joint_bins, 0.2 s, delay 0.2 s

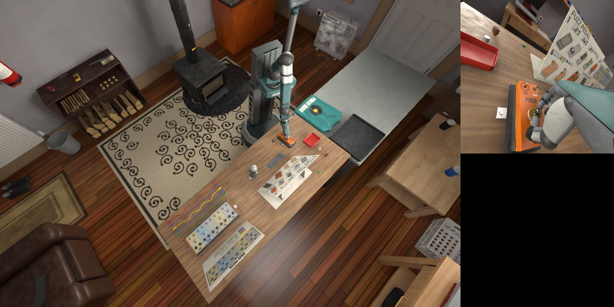R joints 18 26 130 -13 0, 518 -136 53, 1 0 -100, 95 -32 1, 9, tips 16 31 106, 17 66 109, 6 44 69. Torso joints 640. Base. Camera 1134 -807 1551, -41 12 -90, 42 90 -7

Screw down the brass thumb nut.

128 128 128 128 128 31 121 129 128 135 126 128 128 128 128 128 128 128 128
